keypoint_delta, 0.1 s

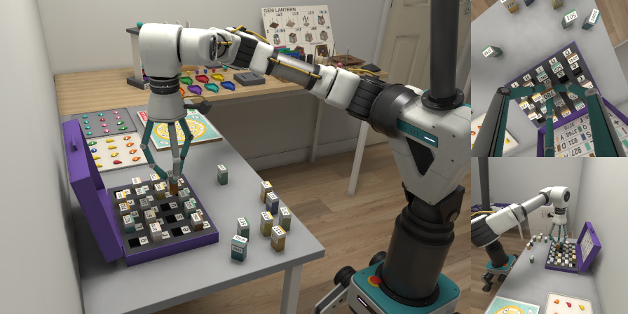R -131 475 750, 1 100 0, -61 1 -79, 19, tips 0 -16 199, 13 8 199, -14 8 199. Base. Camera 594, 1 49 87, 100 -3 0

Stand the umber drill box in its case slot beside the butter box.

R484507496488499488507499511t500510497i489494496m512491495 B500500500
